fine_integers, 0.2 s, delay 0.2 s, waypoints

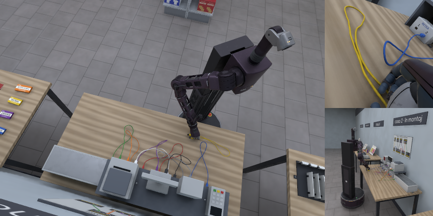R 168 -271 800, 2 14 -99, 99 -12 0, 8, tips 15 25 90, 15 54 91, 6 37 62, -9 34 55, -18 33 49. Base. Camera 426 -771 2210, -36 23 -90, 43 90 6
16847,-27134,79992,-22740,-20215,-1667,759,1450,2536,9036,1468,5413,9147,560,3698,6222,-873,3383,5508,-1785,3297,4931,0,0,0

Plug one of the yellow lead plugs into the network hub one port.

15143,-26996,79992,-22162,-20860,-1659,606,1450,2635,9070,1475,5301,9146,555,3616,6142,-885,3377,5456,-1749,3304,4921,0,76,9
